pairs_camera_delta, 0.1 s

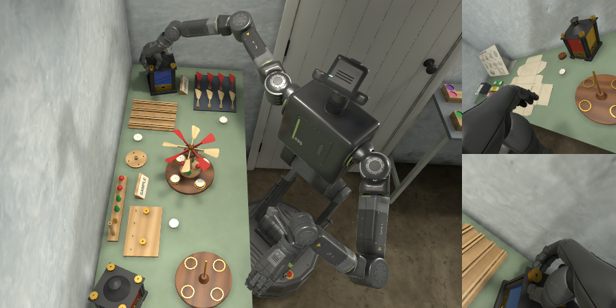R -363 -402 1888, -10 57 81, -99 -3 -10, 26, tips 15 27 124, 24 68 125, 6 67 125, -10 40 63, -22 39 57. L 97 364 1272, -10 57 81, 74 -51 45, 96, tips 15 12 123, 21 -106 124, 4 -106 125, -13 -107 122, -28 -104 102. Base. Camera 1521, 10 -57 -81

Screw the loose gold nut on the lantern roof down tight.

R: position x=-1 y=+0 z=+1 rotation rx=+1.9 ry=-11.2 rz=-15.9 grip=-7 thumb thumb_x=+0 thumb_y=+2 thumb_z=+0 index index_x=+0 index_y=-4 index_z=+0 middle middle_x=+0 middle_y=-5 middle_z=+0 ring ring_x=+0 ring_y=+1 ring_z=+3 little little_x=+0 little_y=+0 little_z=+3 | L: position x=+0 y=+0 z=+0 | base forward=+0 left=+0 turn_left=+0.0
